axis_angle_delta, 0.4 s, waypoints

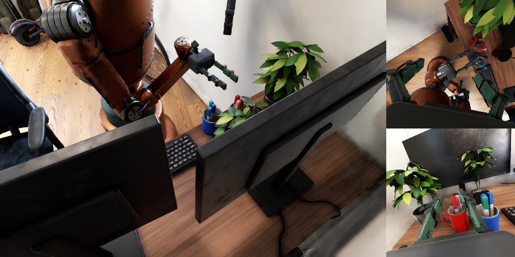R 543 -144 185, 77 -63 4, -63 -77 0, 47. L 516 -35 353, 0 -1 -100, 3 -100 1, 138. Camera 555 -810 822, -12 55 -82, 98 21 0

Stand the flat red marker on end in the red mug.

right position: -0.9 0.7 2.3; rotation: -0.47 -0.45 -0.76 1.1; gripper: 6.0
left position: 0.0 0.0 0.0
